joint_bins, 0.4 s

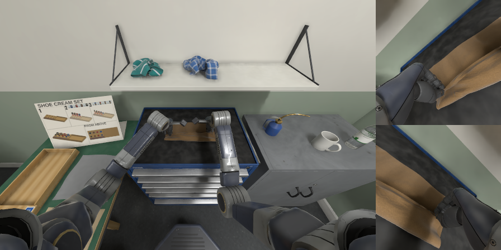R joints -18 35 11 81 -11 -78 5, 607 -119 989, 0 0 -100, 100 0 0, 0, tips 13 49 120, 17 55 125, 3 52 124, -13 49 122, -28 51 109. L joints 22 45 -55 83 15 -78 36, 595 106 986, 0 0 -100, -100 0 0, 0, tips 15 -39 125, 21 -51 126, 4 -50 125, -13 -46 122, -28 -49 109. Torso joints 687. Base. Head 0 46. Camera 115 1 1549, 70 0 -72, 0 -100 0

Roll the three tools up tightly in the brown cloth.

128 127 128 125 128 132 128 0 128 128 128 128 128 128 128 128 128 128 128 128 128 128 128 127 127 128 125 127 131 128 0 128 128 128 128 128 128 128 128 128 128 128 128 128 128 128 128 128 128 128 128 128
